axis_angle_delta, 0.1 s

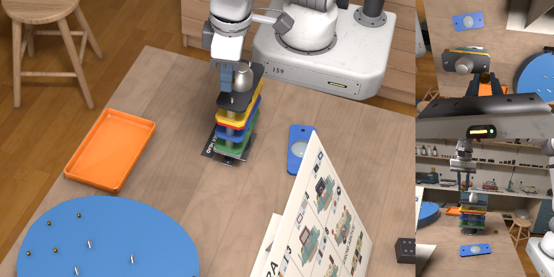R 562 -65 239, 0 0 -100, 99 15 0, 23. Camera 1325 142 1011, -61 -19 -76, -32 95 2

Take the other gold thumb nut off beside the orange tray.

position: 0.2 -2.3 -0.3; rotation: 0.00 0.00 -1.00 28.3; gripper: 0.0
